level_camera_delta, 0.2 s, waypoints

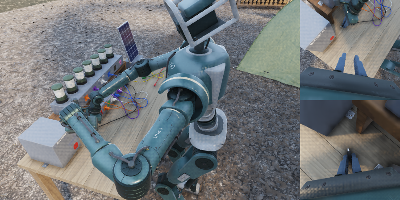R -377 798 783, -31 92 -22, -59 0 81, 12. L -284 590 569, -6 88 47, 99 1 12, 25. Base. Camera 813, -3 61 79, 100 5 0

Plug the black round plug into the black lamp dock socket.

R500504501500500500488 L499500500500500500500
